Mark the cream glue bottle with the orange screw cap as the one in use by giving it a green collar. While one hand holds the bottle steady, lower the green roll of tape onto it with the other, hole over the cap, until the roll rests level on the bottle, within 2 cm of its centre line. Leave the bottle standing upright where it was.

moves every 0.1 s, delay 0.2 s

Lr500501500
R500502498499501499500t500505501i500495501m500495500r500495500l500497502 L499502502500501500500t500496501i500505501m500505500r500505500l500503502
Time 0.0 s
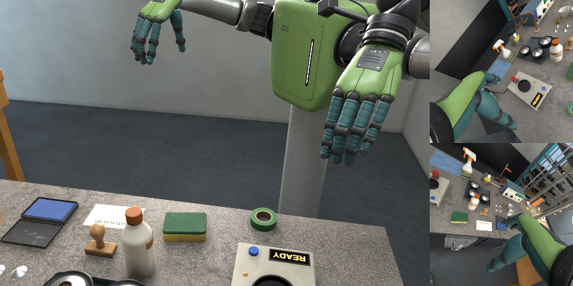C529 R468558455501600500443501418096t515488623i521606624m504606625r487607622l472604602e454535553 L547565372500600500557501582096t515512623i521394624m504394625r487393622l472396602e642548395

R499505494497502499500 L498506504500503500500
R498511487494505497500i500495501m500495500r500495500l500497502 L496512509500505500500t500496501i500505501m500505500r500505500l500503502
R497518480490508495500t500505501m500499500r500497500l500497501 L493520515500508500500t500494500i500504500m500505500r500505500l500504502
R496522476488510494500t500510502i500495501m500499500l500498501 L491524518500511500500t500494501m500501500
R496523475487510494500t500501500i500499500m500498500 L491525519500512500500t500483502i500508501m500504500
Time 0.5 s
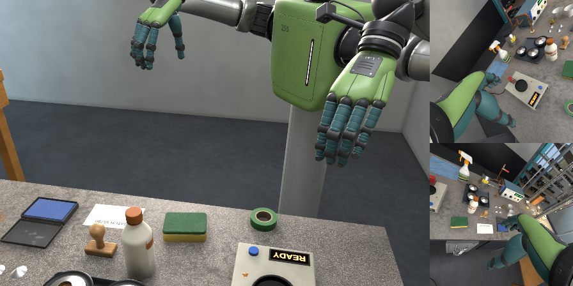C529 R468561451504600494439498421093t515493624i521600625m504601625r488601622l472601604e454537552 L546568374500600499561501579093t515508624i521400625m504399625r488399622l472399604e642551395

R496523475487510495500l500499501 L491525518500511500500t500497500i500501500m500501500
R496524475487510494500l501500500 L491526519500511500500t500489501i500506501m500504500
R496523475488510494500 L491525519501511500500t500508498i500497499m500501500
R497523474487510494500l500501500e500521489 L492525518501511500500t500507499
R497523475487510494500 L492525518500511500500
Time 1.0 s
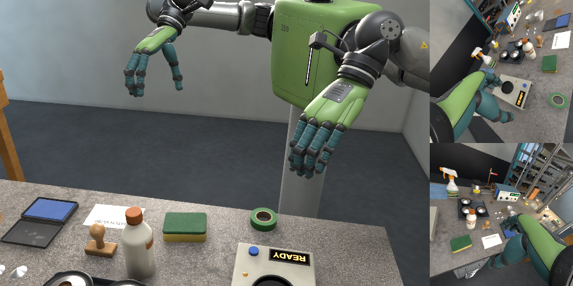C529 R466574436512594469424489436089t515495624i521599626m504599625r488600622l472599605e452549547 L541582385500600499577501564074t515495626i521407626m504403625r488402622l472402606e640565393

R497524476488510494500 L491526518500511500500
R497524475487511494500 L492526518500511500500t500501500
R497524475487511494500 L492526517500511500500e500511502
R497525475487510494500 L492526518501511500500
R497525476487510495500 L492526517501511500500
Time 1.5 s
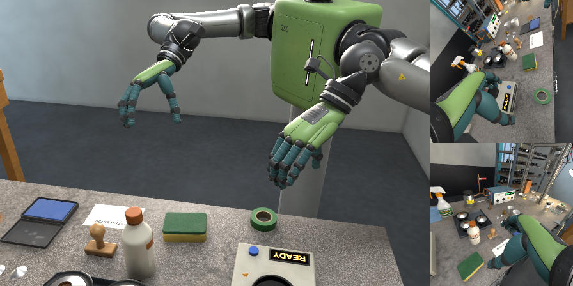C529 R465586421514583446412486455089t515495624i521599626m504599625r488600622l472600605e454562540 L536596394500600500589500546085t515503624i521403625m504404625r488402622l472402606e638575394

R497525475487510495500 L492527517500511501500
R498524475488510494500e513529482 L492526516500511501500
R498525476488511494500e515528482 L492526516500511500500
R498526476487511494500e518530481 L492527515500511500500
R499526476487510494500e521531481 L493528515500511500500
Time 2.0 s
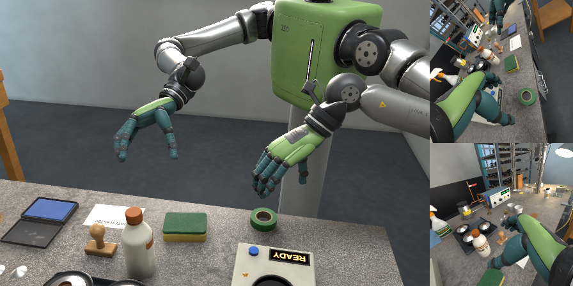C529 R464599407511566426404489476089t515495624i521599626m504599625r488600622l472600605e459579531 L532611404500600500596500527085t515503624i521403625m504404625r488402622l472402606e638581395

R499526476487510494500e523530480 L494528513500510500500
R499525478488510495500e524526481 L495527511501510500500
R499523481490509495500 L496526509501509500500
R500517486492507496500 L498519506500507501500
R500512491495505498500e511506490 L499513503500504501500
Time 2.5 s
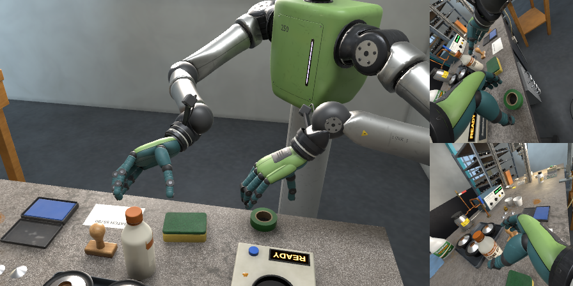C529 R463613393501547412400497497089t515495624i521599626m504599625r488600622l472600605e471595521 L528626411500600500600500507085t515503624i521403625m504404625r488402622l472402606e635591397

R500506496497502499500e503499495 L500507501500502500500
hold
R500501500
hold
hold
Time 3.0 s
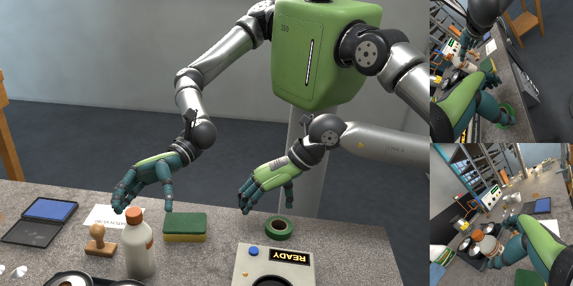C529 R463617390498541409400500502089t515495624i521599626m504599625r488600622l472600605e476598516 L528631412500600500600500501085t515503624i521403625m504404625r488402622l472402606e635593398

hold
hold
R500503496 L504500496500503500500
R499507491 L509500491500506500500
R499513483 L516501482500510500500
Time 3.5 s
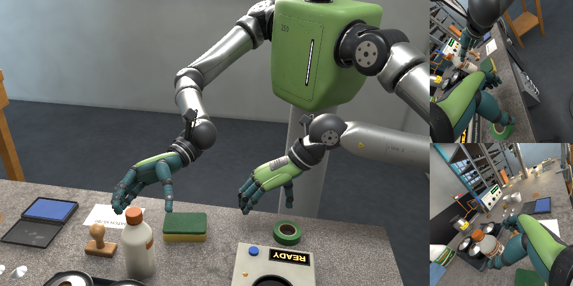C529 R463617389498541409400500502089t515495624i521599626m504599625r488600622l472600605e476598516 L528631412500600500600500501085t515503624i521403625m504404625r488402622l472402606e635593398

R498517477t500503500i500498500m500497500r500497500l500501500 L521501476500513500500e520462499
R499518475t500505501m500499500l500497501 L519507478500511500500e516480504
R499515478t500514502i500494501m500496500 L514514485500506500500
R499510485500501500500t500502500i500499500m500499500r500499500l500498501 L507516492500502500500
R499506491t500508500i500496500m500497500 L502515498
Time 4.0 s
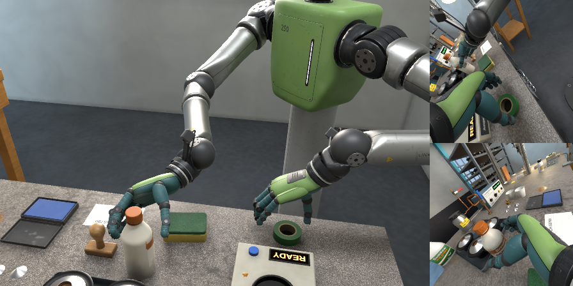C529 R462625379498541409400500502084t515498625i521597626m504598625r488597622l472597606e484598507 L537633402500600500598500482085t515503624i521403625m504404625r488402622l472402606e644579398

R500503496t500494499i500501499m500499500 L500511500
Rm499500500 L500507500
Rm500501500 L500503500
Ri500501500
hold
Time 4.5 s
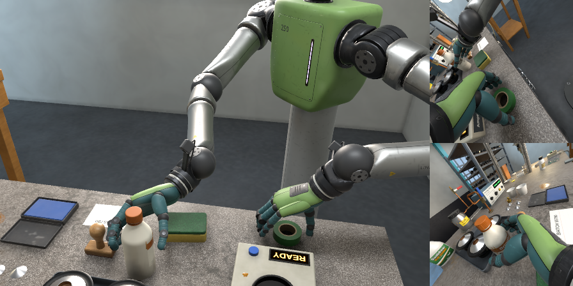C529 R462627375498540409400500503081t515500625i521595625m504595625r488597622l472597606e490598502 L538639401500600500598500481085t515503624i521403625m504404625r488402622l472402606e645582400

hold
Rt500503500i500494500m500495500r500495500l500496502 Lt500495500i500506500m500505500r500505500l500501500
Ri500495500
Ri500495500m500495500r500495500l500496502 Li500506500m500505500r500505500l501500500
Rt500503500i500495500m500495500r500495500l500496501 Lt500496500i500506500m500505500r500505500l500504502
Ri500495500m500495500r500495500l500496501 Lt500496500i500506500m500505500r500505500l501509504
Rt500503500i500495500m500495500r500495500l500495501 Lt500496500i500506500m500505500r500505500l500514503
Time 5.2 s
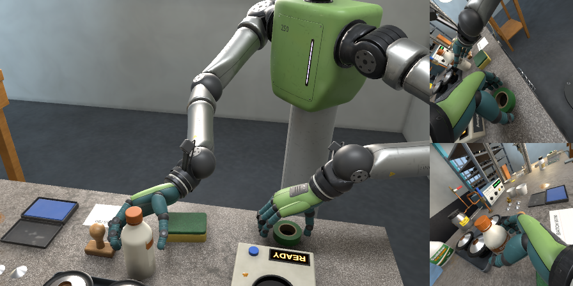C529 R462627375498541409400500503074t515501625i521590625m504591625r488591622l472592608e490598502 L538639401500600500598500481074t515498625i521410625m504409625r488408622l472402606e645582400

Rt500503500i500495500m500495500r500495500l500498500 Lt500496500i500506500m500505500r500505500l500510502
Ri500495500m500495500r500495500l500501499 Lt500496500i500506500m500505500r500505500
Rt500503500i500495500m500495500r500495500l499503498 Lt500496500i500505500m500505500r500505500l500504500
Ri500495500m500495500r500495500 Lt500496500i500505500m500505500r500505500
Rt500503500i500495500m500495500r500495500l499503498 Lt500501500i500500501m500505500r500505500l500504500
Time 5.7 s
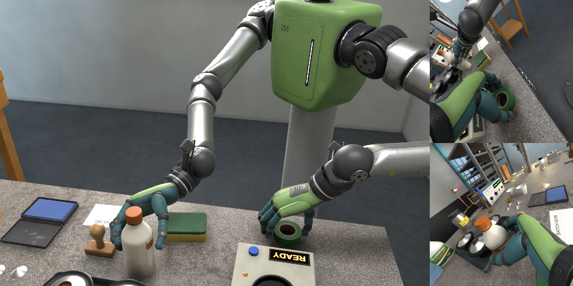C529 R462627375498541409400500503062t515506625i521582625m504583625r488583622l474582611e490598502 L538639401500600500598500481059t515493625i521419625m504417625r488416622l472416610e645582400

Rt500503500i500499500m500498500r500495500l499508498 Lm500505500r500505500l500504500
Rt500504500i500501500m500501500r500495500 Lt500489500i500505500m500502500r500506500
Ri500502500r500495500 Lt501476498i500511498m500503499r500504500
Rt500504500i500497500m500498500 Lt502467494i500515497m500505498
Rt501515499i500490499m500494499r500498500 Lt501471495m500508498
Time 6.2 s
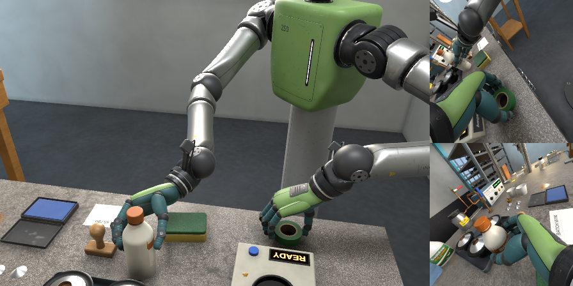C529 R462627375498541409400500503055t515509625i521579625m504579625r488576622l473589609e490598502 L538639401500600500598500481055t515492625i521421626m504420626r488424622l472423610e645582400

Rt501526496i500485498m500491498r500496499l500499500 Lt501471495i499519497m500512498r500503500l500502500
Rt502529495i500486497r500495499 Lm500513498r500504499
Rt502530494i499484497m500490498l500499500 L499496500r500504499
Ri499483497l500498501 L498489499t501471494r500504499
L493478496
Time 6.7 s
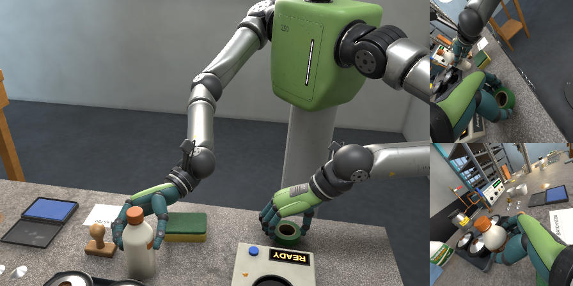C529 R462627375497541409400500503051t515511625i521576625m504577625r487575622l472589609e490598502 L538639401500600500598500481053t516488625i521421626m503420625r487426621l472425609e645582400

L485467492500499500500e487495491
Rl500501500 L478463488500498500500e479516493
L474468486501497500500e469537496
L471473485501496500500e461539496
L466475482500496500500e454528493
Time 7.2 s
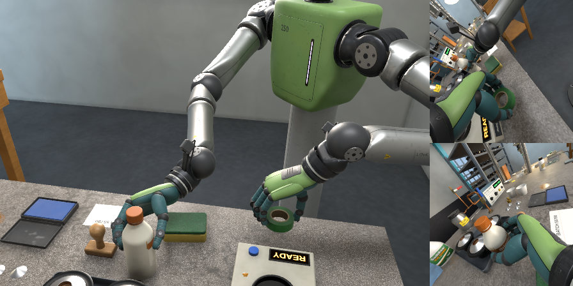C529 R462627375497541409400500503050t516511625i521576625m504577625r487575622l472588610e490598502 L531625397500600500599500484053t516489625i521422626m503420625r487427621l472425610e639583397

L460474480499496500500
L456476479499495500500t499470494i499517497m501511498
L455478478500495500500
L455480477500495500500
L454481477499495501500
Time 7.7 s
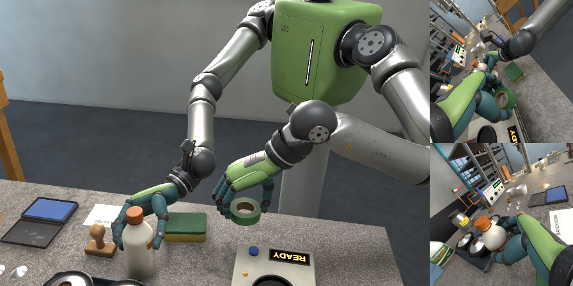C529 R462627375497541409400500503050t516511625i521576625m504577625r487575622l472588610e490598502 L510611386501600500600499492053t516489625i521422626m503420626r487427621l472425610e613597392

L453483477499495501500
L453485477499495501500
L452487478499495501500
Rt500529494 L452488478499495501500
L455490481499495500500
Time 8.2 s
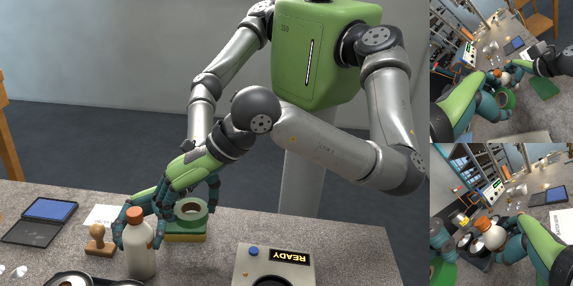C529 R462627375497541409400500503050t516511625i521576625m504577625r487575622l472588610e490598502 L485602373500600501600500501053t515489625i521422626m503420626r487427621l472425610e583594391

L460492484499496501500
L470495491499497501500
L481498497499497501500
L491500500
hold
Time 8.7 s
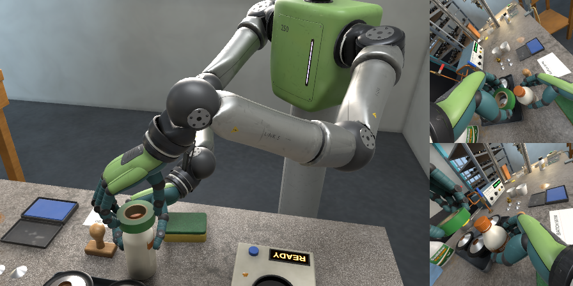C529 R462627375497541409400500503050t515511624i521576625m504577625r487575622l472588610e490598502 L464597365501600501600499508053t515489625i521422626m503420626r487427621l472425610e559583395

L499500499
hold
L500500500
L500500504
L500501508
L499502513
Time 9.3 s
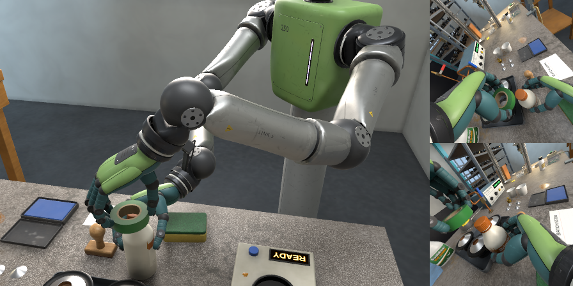C529 R462627375497541409400500503050t515511624i521576625m504577625r487575622l472588610e490598502 L463597365500600500600500509053t515489625i521422626m503420626r487427621l472425610e558583396

L498504517
L497505518
L498504515
L499505510
L500506504
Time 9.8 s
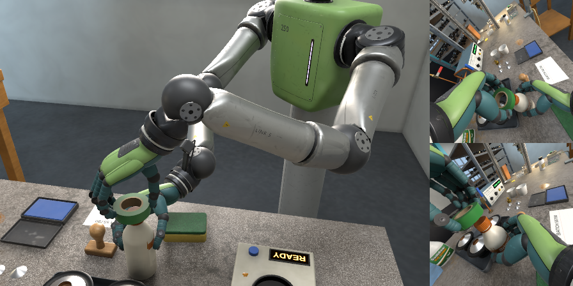C529 R462627375497541409400500503050t515511624i521576625m504577625r487575622l472588610e490598502 L462599372500600500600500509053t515489625i521422626m503420626r487427621l472425610e558586396

L500507501
L500509500
L500507500
L500503500
hold
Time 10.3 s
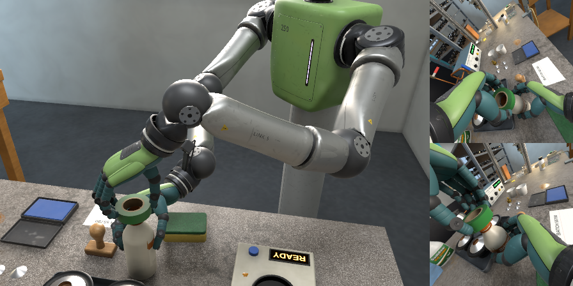C529 R462627375497541409400500503050t515511624i521576625m504577625r487575622l472588610e490598502 L462602375500600500600500509053t515489625i521422626m503420626r487427621l472425610e559589397

hold
L500505500
L500510500
L500513500
L500512500
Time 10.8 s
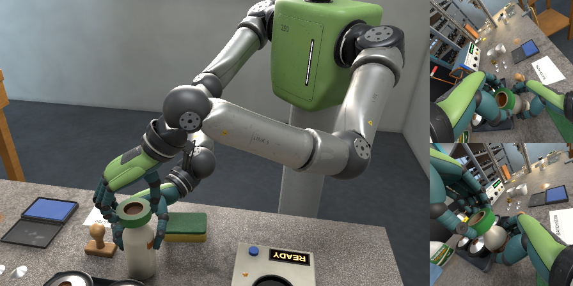C529 R462627375497541409400500503050t515511624i521576625m504577625r487575622l472588610e490598502 L462605375500600500600500509053t515489625i521422626m503420626r487427621l472425610e560590397

L500510500t499470494m502512497r501502500
L500506500
hold
L500502499
hold
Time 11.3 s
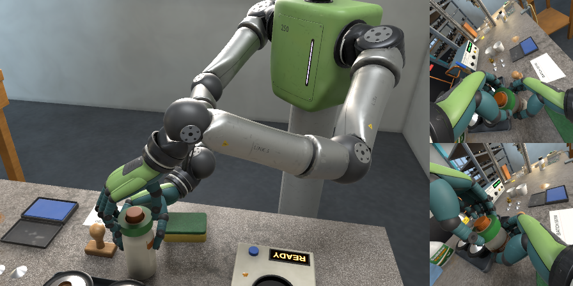C529 R462627375497541409400500503050t515511624i521576626m504577625r487575622l472588610e490598502 L462609375500600500600500509053t515489624i521422626m505420625r488426622l472425610e561592398

hold
Lt500484499i499508499m500506499r500501500
Lt500499500i500501500m500501500r500501500
Lt500501500i500499500m500499500r500499500l500499500
Lt500501500i500498500m500498500r500498500l500498500
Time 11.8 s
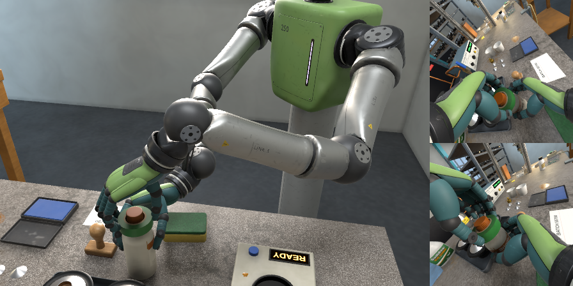C529 R462627375497541409400500503050t515511624i521576626m504577625r487575622l472588610e490598502 L462609375500600500600500509054t515490625i521422626m505420625r488426622l472425610e561592398

L500502500t500501500i500497500m500497500r500497500l500497500
Lt500502500i500497500m500497500r500496500l500496500
Lt500506500i500490500m500492500r500487500l500487500
L500500500r500486500
Lt500503500l501492499
